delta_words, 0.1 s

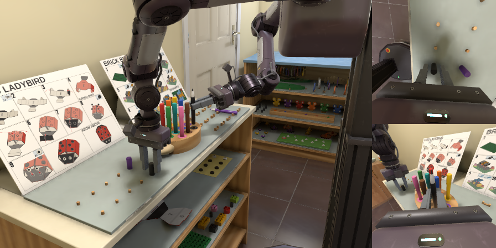R 18 332 1021, -94 23 -26, -27 0 96, 13. L -112 433 787, 0 100 0, -87 0 49, 30. Base. Camera 468, -1 36 93, 100 3 0

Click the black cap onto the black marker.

R right 1 down 12 near 2 tipaway 0 close 13 L right 1 down 2 tipaway 0 close 30 B500500500
